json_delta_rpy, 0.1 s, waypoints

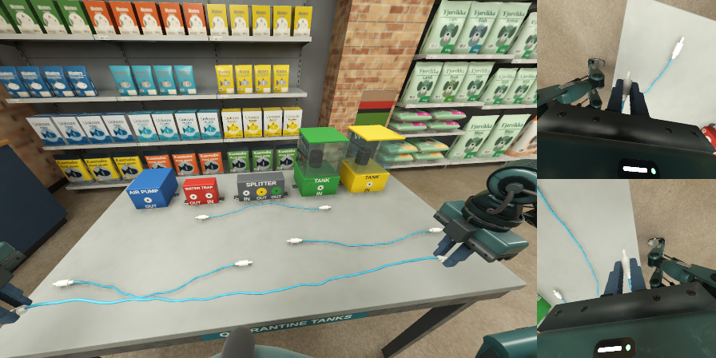R 297 -437 130, 0 2 -100, -100 -1 0, 13. L 308 426 126, 0 -1 -100, 100 -1 0, 13. Base. Camera 117 -12 502, 82 -11 -56, -13 -99 0

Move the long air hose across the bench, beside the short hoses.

{"right": {"position": {"x": 0.0, "y": 0.0, "z": -40.0}, "rotation": {"roll": -12.9, "pitch": 0.2, "yaw": -0.2}, "grip": 0.00}, "left": {"position": {"x": 0.0, "y": 0.0, "z": -40.0}, "rotation": {"roll": 12.9, "pitch": 0.0, "yaw": -0.2}, "grip": 0.00}, "base": {"forward": 0.0, "left": 0.2, "turn_left": 0.0}}
